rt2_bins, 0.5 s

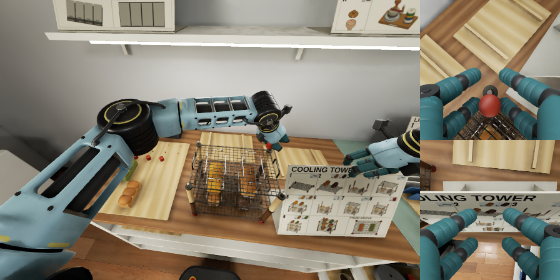R 424 -412 1162, 24 2 -97, 9 -100 0, 26, tips 18 -21 131, 19 21 131, -19 21 131, -19 -22 131. L 536 -192 1148, 37 -44 -82, -77 -64 0, 17, tips 18 17 131, 19 -17 131, -19 -17 131, -19 17 131. Base. Head 6 44. Camera 136 6 1517, 71 8 -70, 10 -99 0

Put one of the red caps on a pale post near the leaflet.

0 128 128 128 128 128 128 195 128 128 128 128 128 128 128 128 128 128 128 128 133 121 124 128 128 128 216 128 128 128 128 128 128 128 129 128 128 128 128 128 128 128 128 128
